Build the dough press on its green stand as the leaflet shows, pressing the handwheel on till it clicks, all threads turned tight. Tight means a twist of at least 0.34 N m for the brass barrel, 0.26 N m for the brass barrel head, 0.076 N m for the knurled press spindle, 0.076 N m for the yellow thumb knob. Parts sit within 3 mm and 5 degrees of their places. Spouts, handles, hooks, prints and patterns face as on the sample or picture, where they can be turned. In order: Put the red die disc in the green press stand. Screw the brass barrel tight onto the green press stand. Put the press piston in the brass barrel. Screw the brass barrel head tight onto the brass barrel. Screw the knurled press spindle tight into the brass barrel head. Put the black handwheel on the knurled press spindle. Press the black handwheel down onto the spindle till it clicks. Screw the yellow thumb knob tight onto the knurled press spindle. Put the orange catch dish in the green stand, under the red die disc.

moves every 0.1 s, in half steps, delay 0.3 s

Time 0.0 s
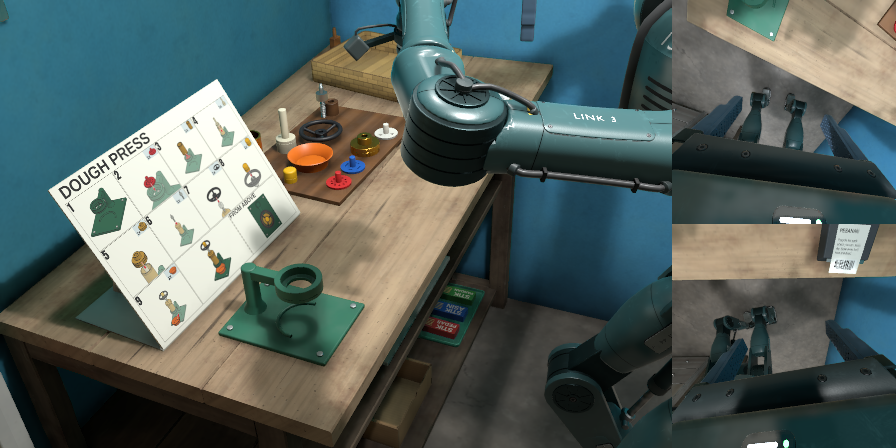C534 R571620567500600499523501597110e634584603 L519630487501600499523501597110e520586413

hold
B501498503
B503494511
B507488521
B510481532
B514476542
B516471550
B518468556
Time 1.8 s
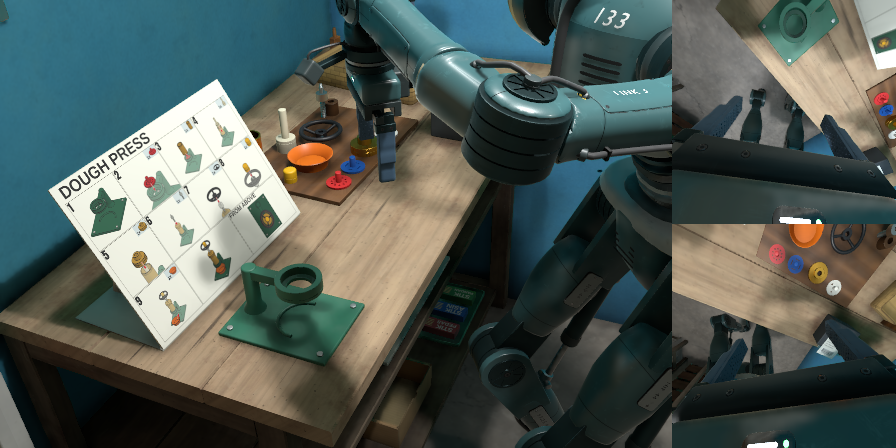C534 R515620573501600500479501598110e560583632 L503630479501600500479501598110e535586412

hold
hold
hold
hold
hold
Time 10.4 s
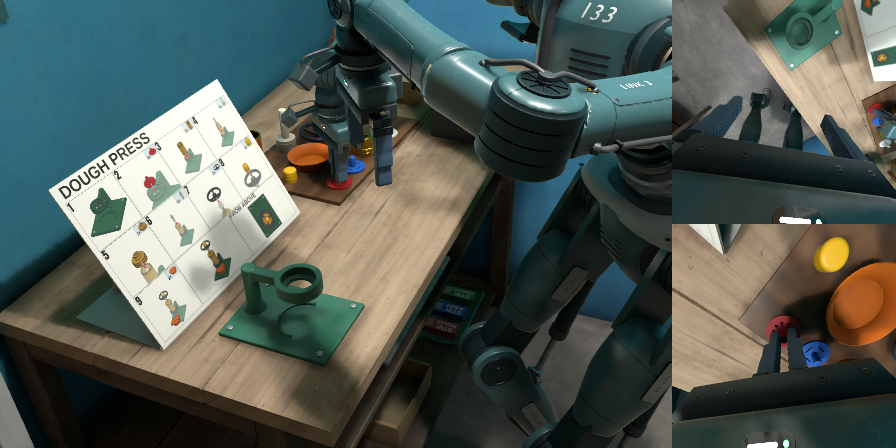C534 R486689569500600500455500589011e528609626 L501630477501600500472501596110e537585412

R487444408500498500500 L545500407
R485450390e427504435 L553500397
R484458380498496500500e421500421 L555500393
R484462378 L553500395
R484466378500496500500 L549502403
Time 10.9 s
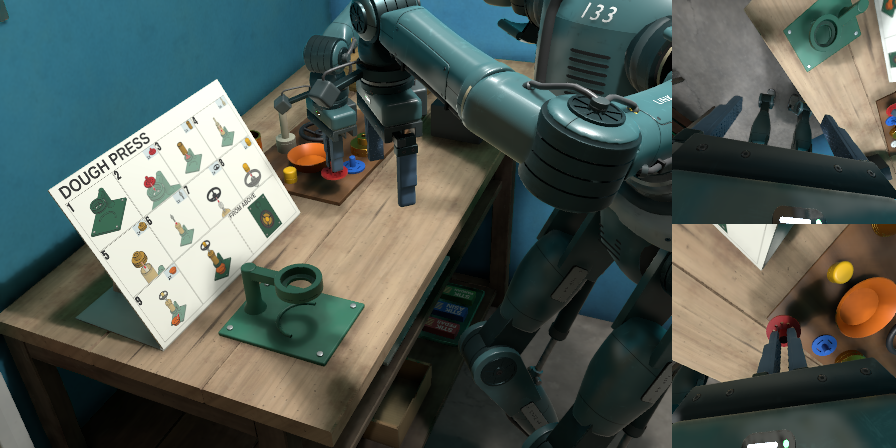C534 R485677557500600500454500589011e522608621 L508629461501600500472500596110e548587399

R484466378 L543500417
R484466378500496500500 L531500438e562504471
R484466378 L521500460e542498483
R484466378498496500500 L510500482
R484466378 L502500494
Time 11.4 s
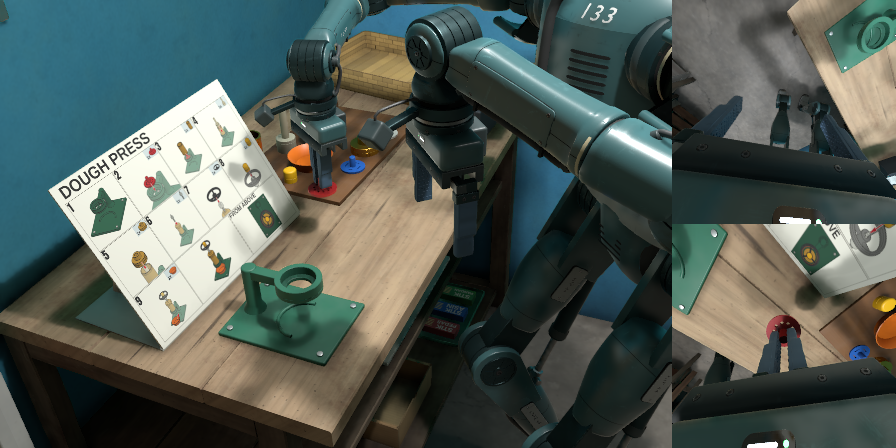C534 R481667526500600501452500587011e503609598 L522629436501600500472500596110e571591382

R484466378498496502500
R484468380
R485476390
R487486404500498500500
R491502436
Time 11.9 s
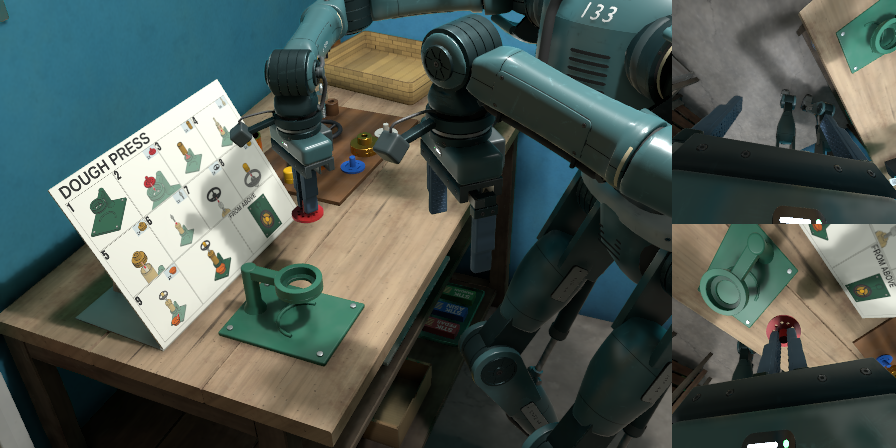C534 R477658495501600500449500586011e494606568 L524629430501600500472500596110e577591379

R494516466500498502500
R496516490
R498508498
hold
R500500500
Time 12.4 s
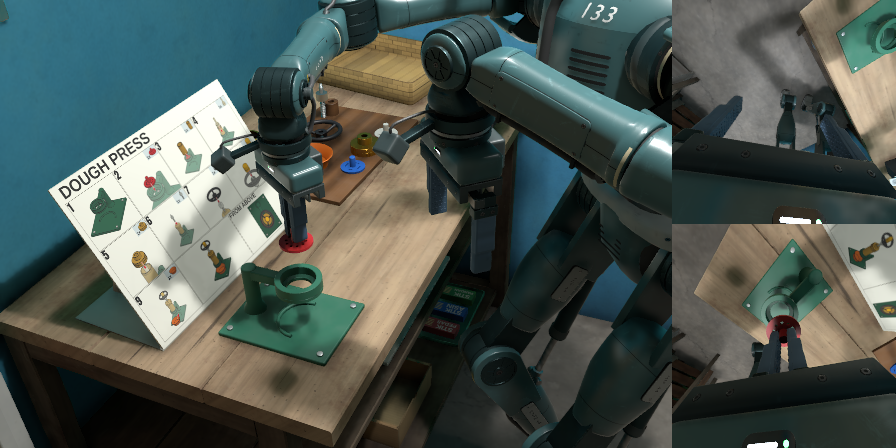C534 R474656474500600501448500585011e495604546 L524630430501600500472500596110e576591379

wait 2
R500514498
R498528494
R498538494
R498538494
R500538498
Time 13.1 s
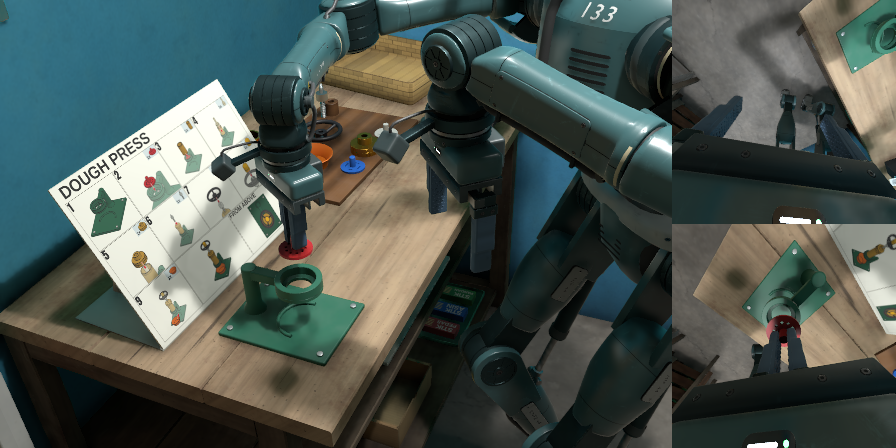C534 R474658473500600500447500585011e496604545 L524629431501600500472500596110e576591379

R500532500
R500524500
R500518500
R500516500
R500516500
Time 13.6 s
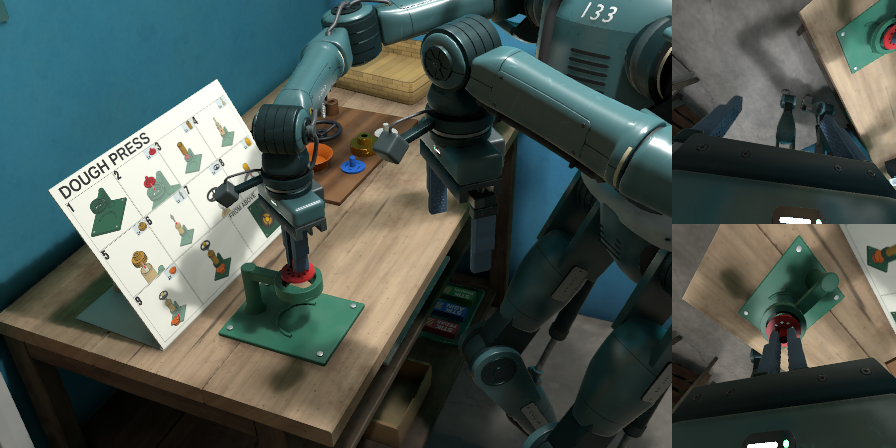C534 R474668472500600500447500585011e496609544 L524630431501600500472500596110e576591379

R500516500
R500514500
R500508500
hold
hold
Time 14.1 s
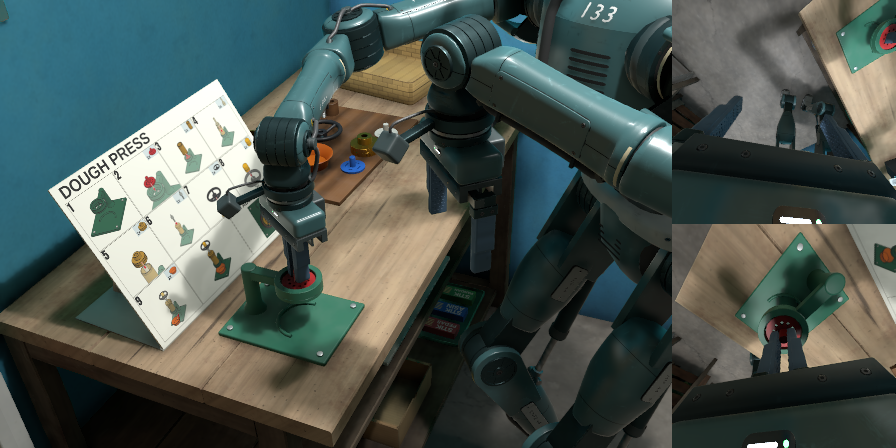C534 R474672472500600500447500585011e497611543 L524630431501600500472500596110e576591379

R500500500500500500510
R500500500500500500509
hold
hold
R500492500
R500478500
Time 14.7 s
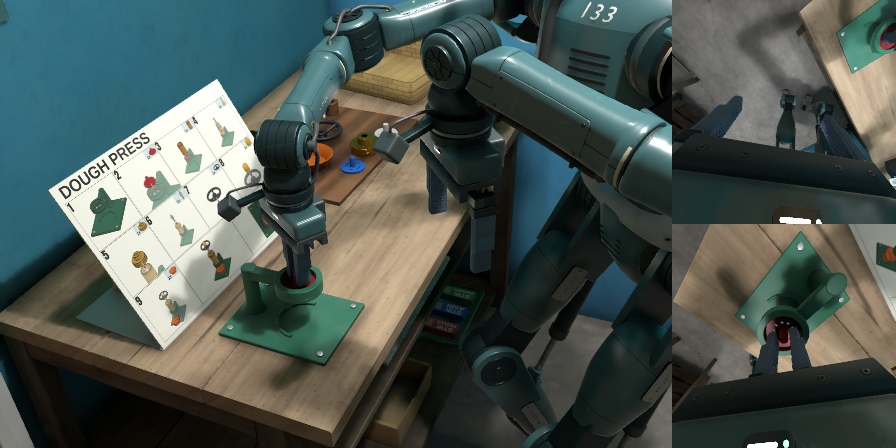C534 R474672472500600500447500585020e497612543 L524630431501600500472500596110e576591379

R500462500
R500456500
R500454504500502500500
R502454508500506500500
R502456512500510500500
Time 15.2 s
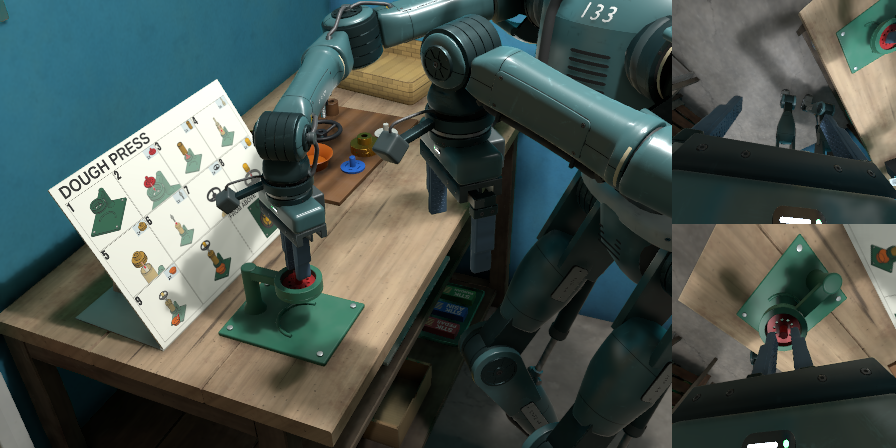C534 R474668472500600500447500585020e496610544 L524630431501600500472500596110e576591379

R504458518500512500500
R506462526500516498500
R506464532500522498500
R509466544498532500540
R513464564500546500540
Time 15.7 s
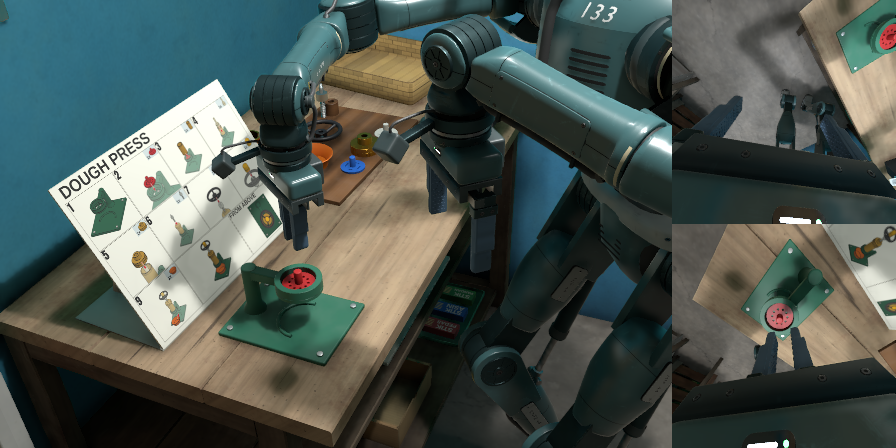C534 R474657474500600500453500588020e495604547 L524630431501600500472500596110e576591379

R517464588500562500540
R522468610500576500535
R524476624500584500500
R522480630500590498500
R512484628500594498500
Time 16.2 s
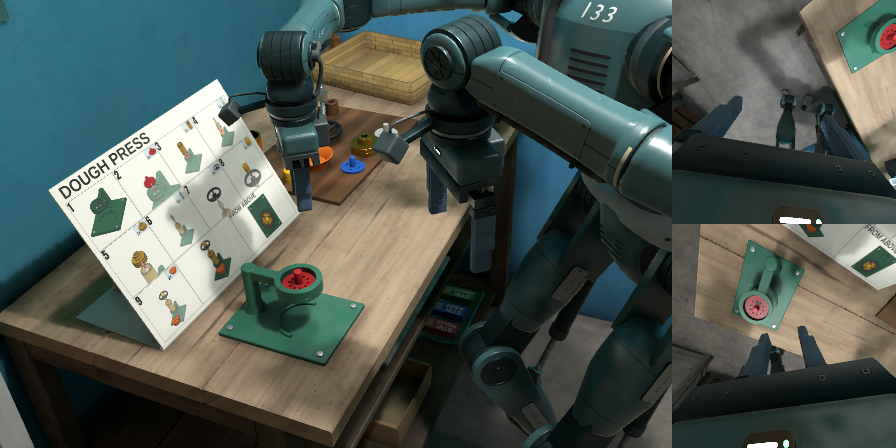C534 R477647489500600500486500599043e494600562 L524630430501600500472500596110e576591379

R502486630500596498500
R488484630500598498500
R474484628500598498500
R460484623500598500500
R446484619500596500500
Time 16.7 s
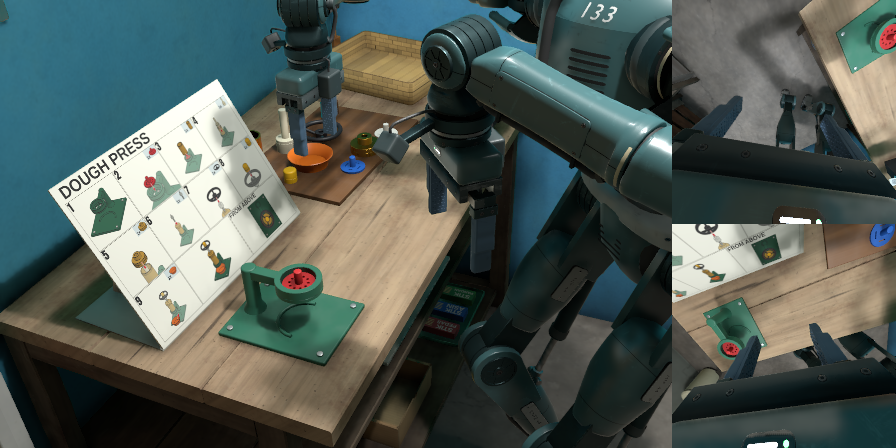C534 R481642521500600500561500579069e500600593 L524630431501600500472500596110e576591379

R434484613500596500500
R425484607500594500500e524488526
R419488601502590500500e512488512
R415494599502588500500e500492500
R419514593502582500500e494504494
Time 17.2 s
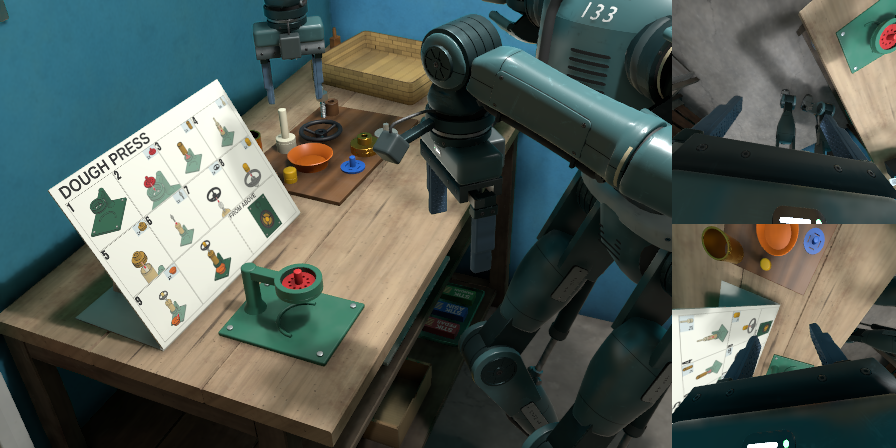C534 R470638553500600499600500504069e512599613 L524629431501600500472500596110e576591379

R429538581502572500500e492506490
R445564561502556502500
R461584541502538502500
R478594522502520502500
R490598510500508502500
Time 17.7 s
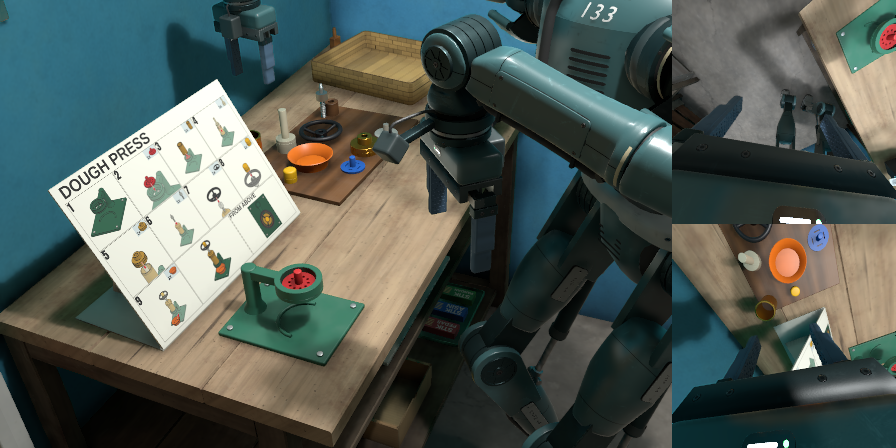C534 R449639577501600500575499434069e513598614 L524630431501600500472500596110e576591379

R496586502500502502500
R500564502
R500536498
R500514498
R500504498
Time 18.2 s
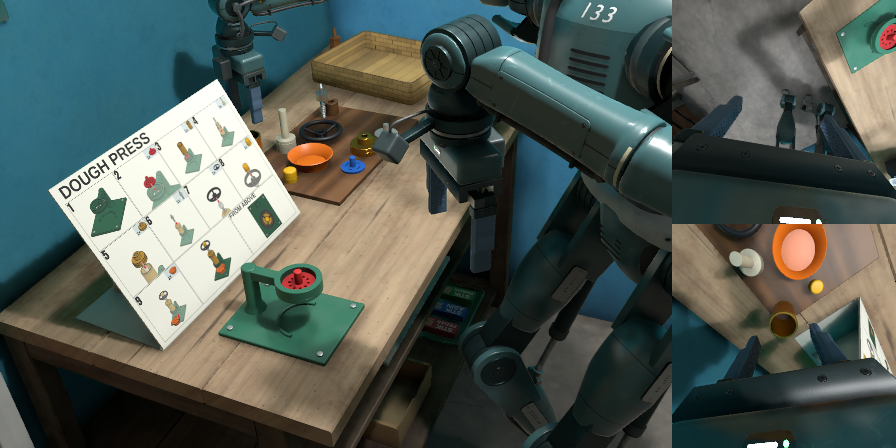C534 R444662583500600500561500421069e513605613 L524629431501600500472500596110e576591379

R500500500
hold
hold
R496516500
R492536498
R494550498 L500500500
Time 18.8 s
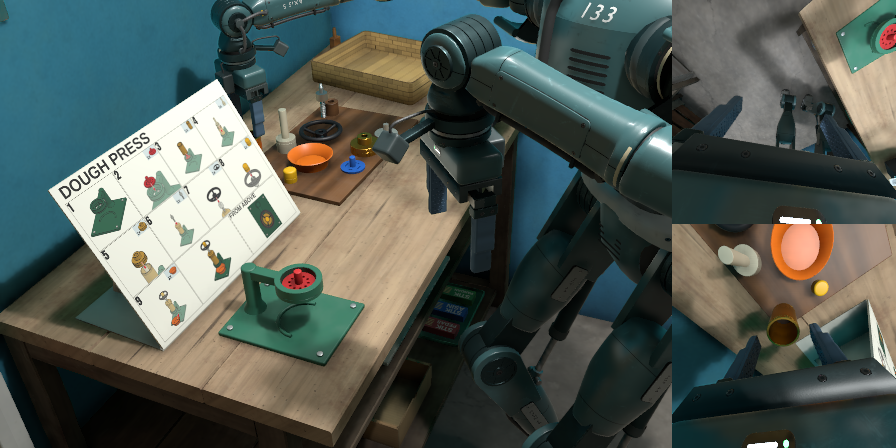C534 R443667583500600500561500421069e513606613 L524630431501600500472500596110e576591379

R496552498
R500544500
R500534500
R500518500
hold
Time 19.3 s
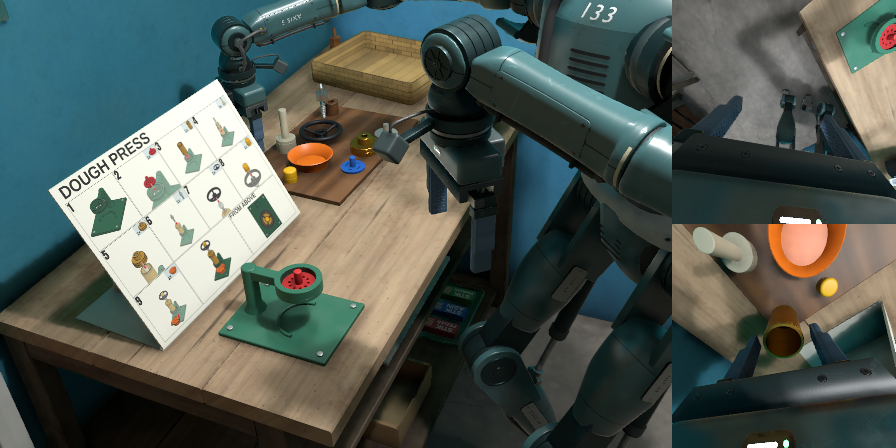C534 R442677583500600500561500421069e511610611 L524629431501600500472500596110e576591379

hold
R500498500500500500460
R500500500500500500460
R500500500500500500460
R500500500500500500460
R500500500500500500460
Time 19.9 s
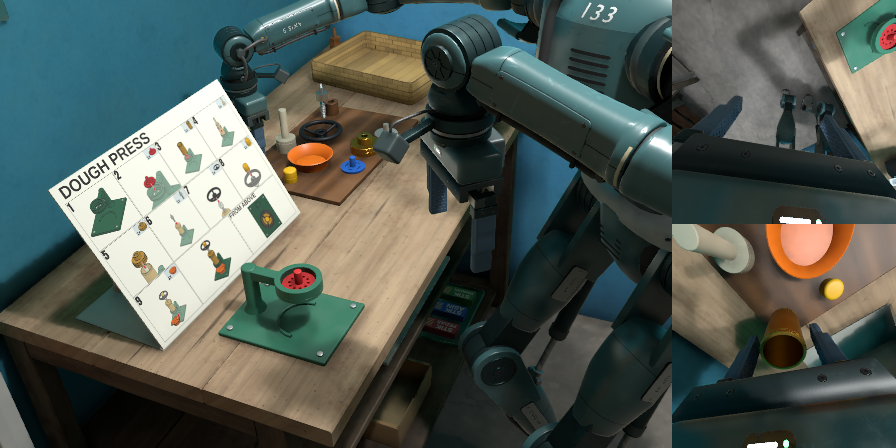C534 R442680583500600500561500421067e511611610 L524629431501600500472500596110e576591379

R500500500500500500490
R500500500500500500490
R500500500500500500490
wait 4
R500482500
R500460500
R500428498
R504406496500498500500
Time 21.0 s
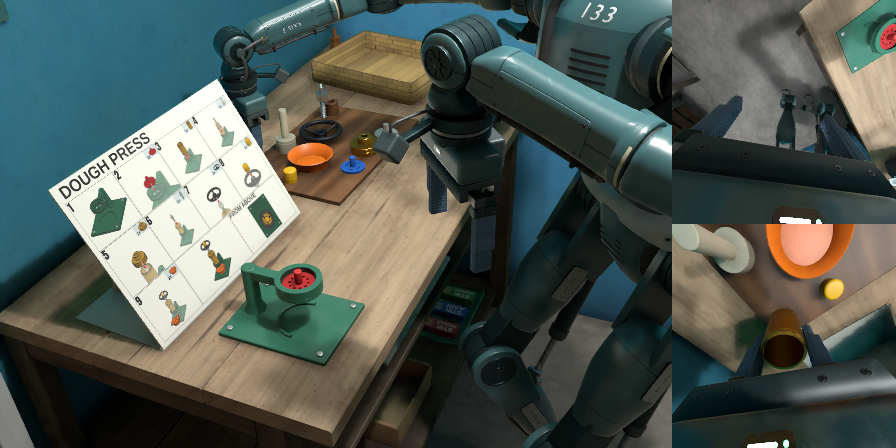C534 R442680583500600500561500421050e511611610 L524629431501600500472500596110e576591379

R512392490500490500500
R524392482500480500500
R542402469500464500500
R563416457500448498500
R583440441500432498500
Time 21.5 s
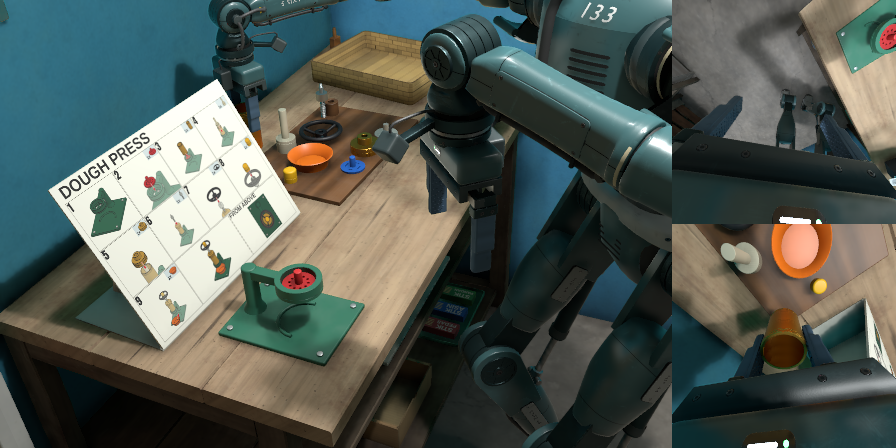C534 R443662582500600500563500423050e512605613 L524629431501600500472500596110e576591379

R595462431500420498500e524486526
R601484427500414500500e522490520
R605500425500412498500
R603508421500408498500
R597508415500406498500
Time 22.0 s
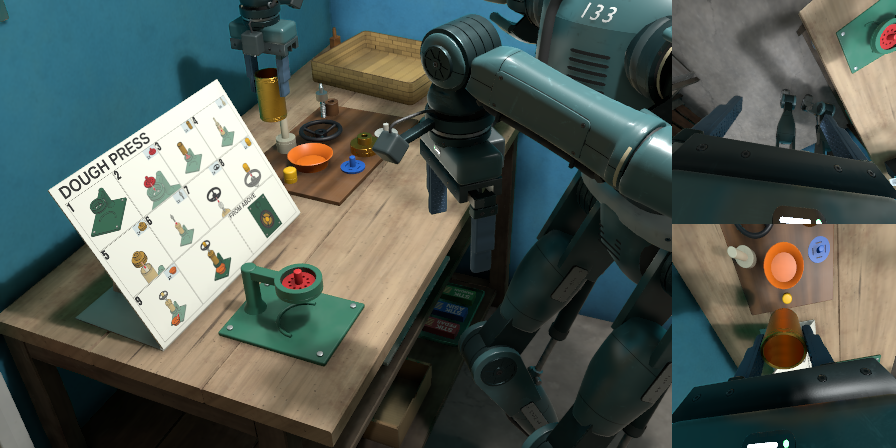C534 R461643570499600500593501462050e518600618 L524630431501600500472500596110e576591379

R583508407500404498500
R569510401500402498500
R551510395498398498500e445504437
R536508388498398498500e437500419
R516506384500400498500
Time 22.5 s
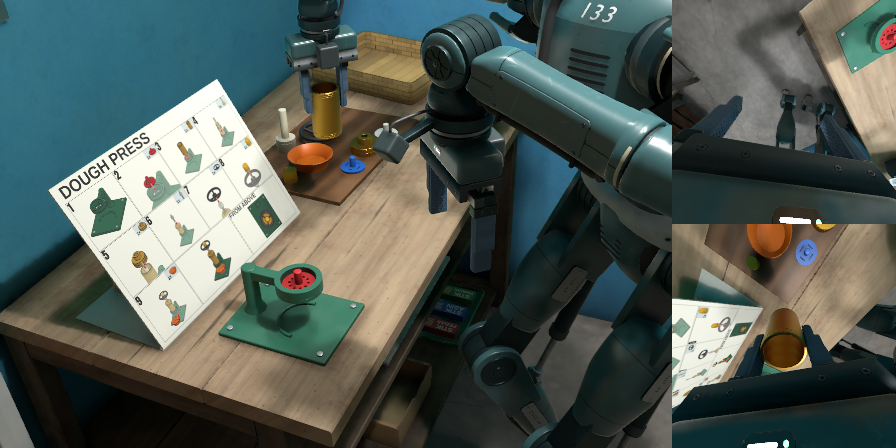C534 R486644550499600501591501541050e517600617 L524629431501600500472500596110e576591379

R500508384500402500500
R480506382500404500500
R466508382500406500500
R456506381500410500500
R450506383500412500500
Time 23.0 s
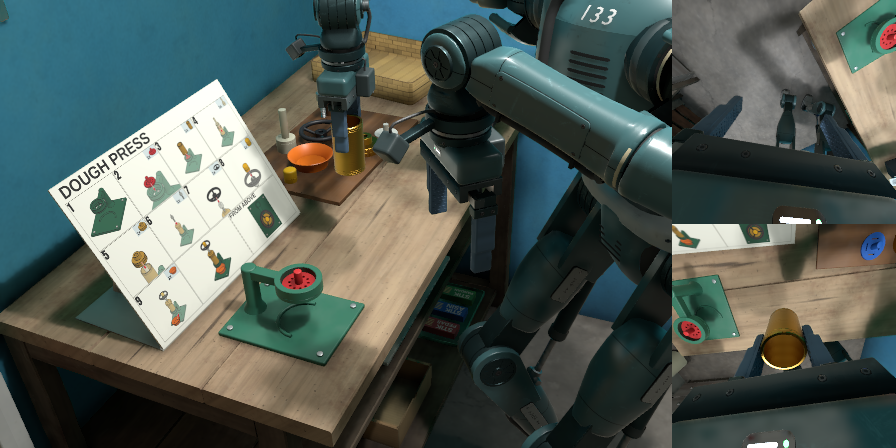C534 R493647522500600500524500597050e501601596 L524629430501600500472500596110e576591379

R446506385498414502500
R446510387498414502500
R451514397500422502500
R457518413500434502500
R471522444500456502500
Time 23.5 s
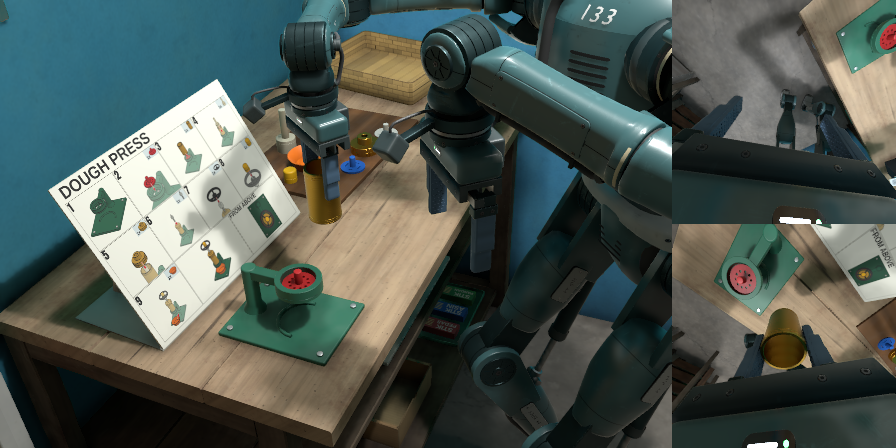C534 R482649491501600500446500584050e494602565 L524629431501600500472501596110e576591379

R484524472498478502500
R492516492
hold
R498500500500500500500
hold
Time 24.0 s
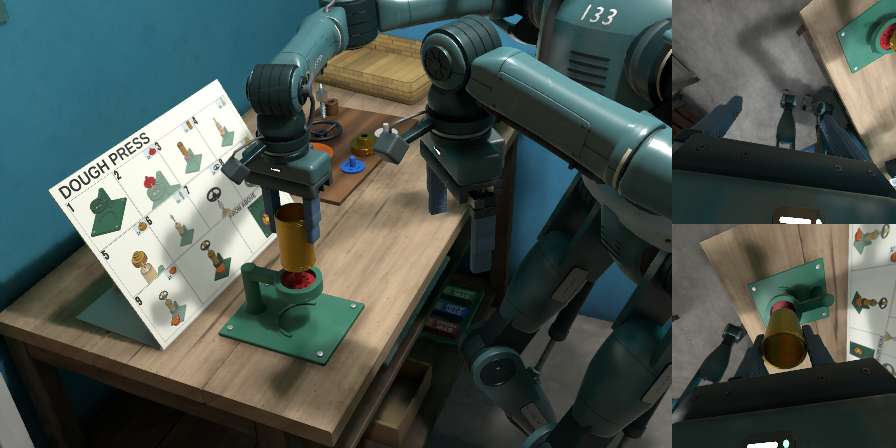C534 R474654472500600500412500548050e496603544 L524630430501600500472500596110e576591379

hold
hold
R500506500
R500514500
R500520500
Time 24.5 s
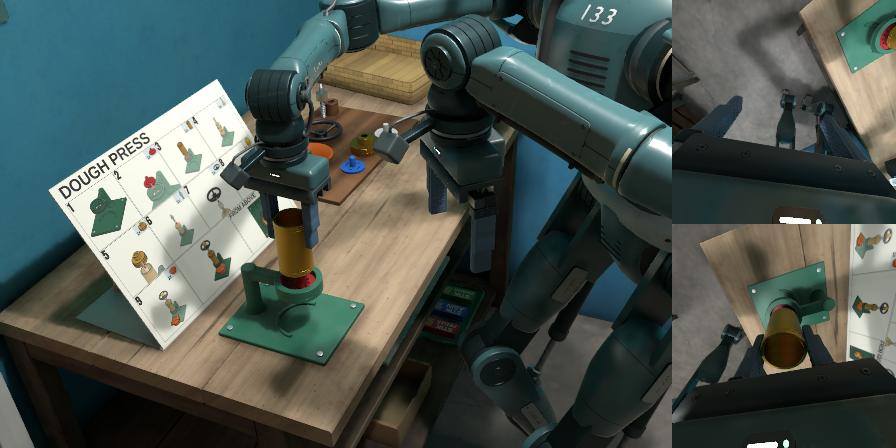C534 R473655472500600500412500548050e496603544 L524630431501600500472500596110e576591379

R500520500
R500516500
R500512500500508500500
R500506500500546500500
R500504500500588502500
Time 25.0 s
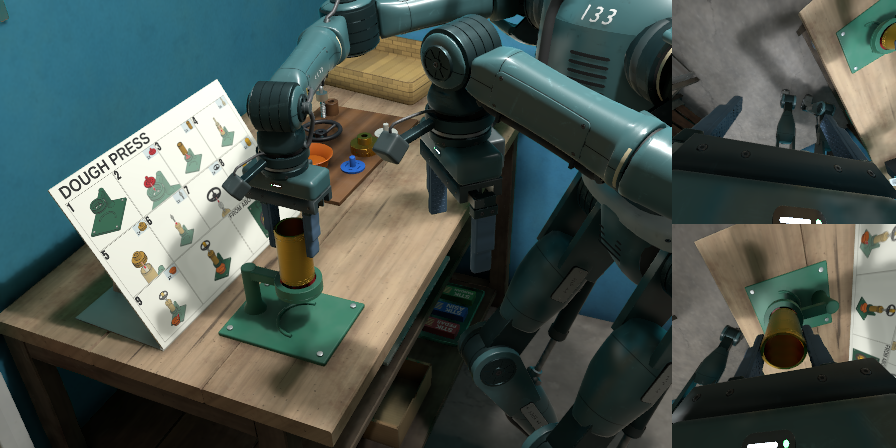C534 R473659472500600500412500548050e496605544 L524630431501600500472500596110e576591379

R500504500500612502500
R500504500500616502500
R500504500500616502500
R500504500500616502500
R500504500500616502500
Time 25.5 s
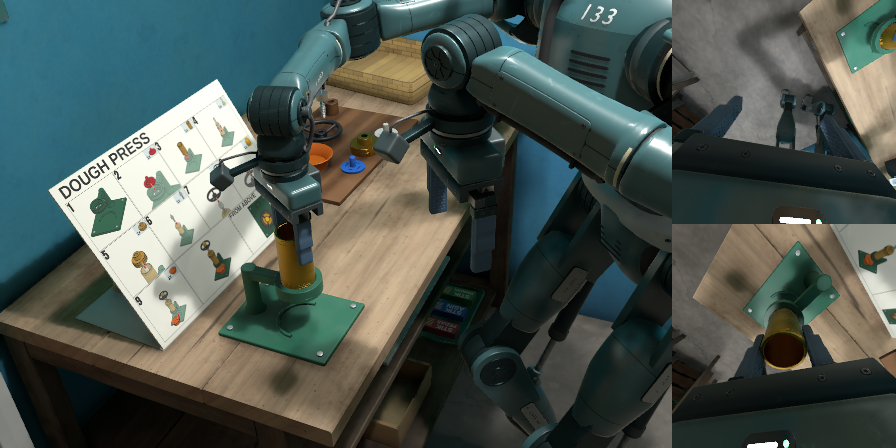C534 R473660472500600500457500590050e496606544 L524629431501600500472500596110e576591379

R500504502500616502500
R500504502500616502500
R500504502500616502500
R500504502500616502500
R500504502500616502500
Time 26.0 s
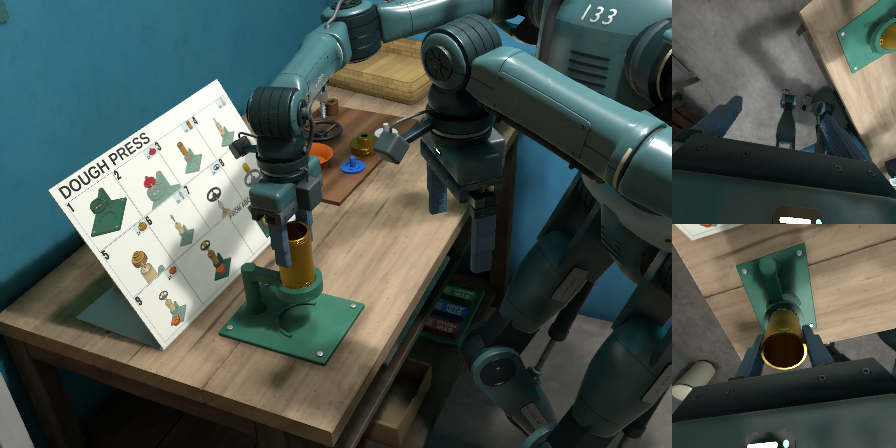C534 R473661472500600500555500583050e496607543 L524630430501600500472500596110e576591379

R500504502500616502500
R502504502500616502500
R502504502500616502500
R502504502500616502500
R502504502500616504500
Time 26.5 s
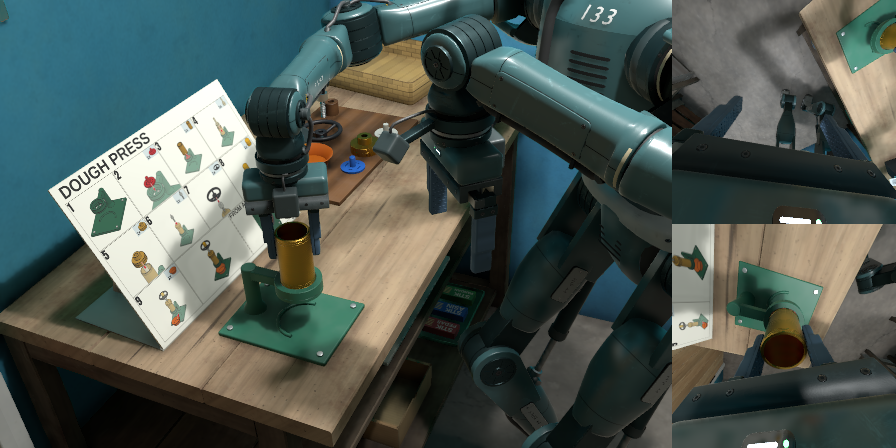C534 R473661471501600500600499495050e496609543 L524630430501600500472500596110e576591379

R502504502500616504500
R502504502500616502500
R502504502500616502500
R502504502500616502500e504518498
R504504502500616502500
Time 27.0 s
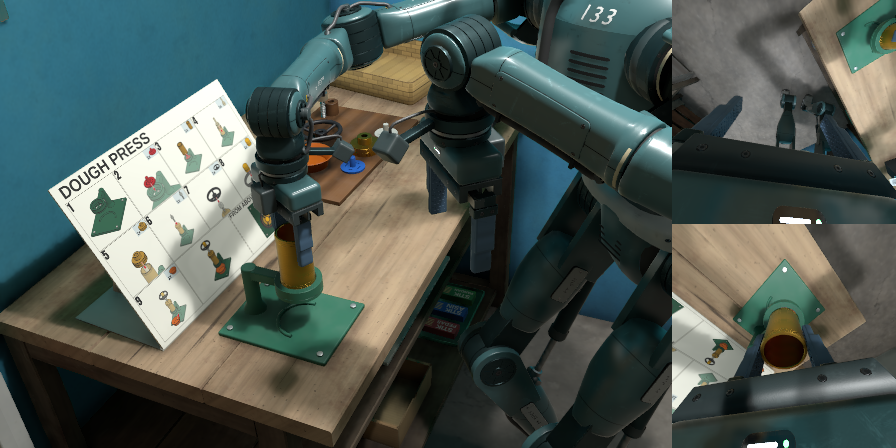C534 R473661472500600500547499412050e497610543 L524630431501600500472500596110e576591379

R504504502500616502500
R504504502500616500500
R504504500500616500500
R504504500500618500500
R502504500498616502500
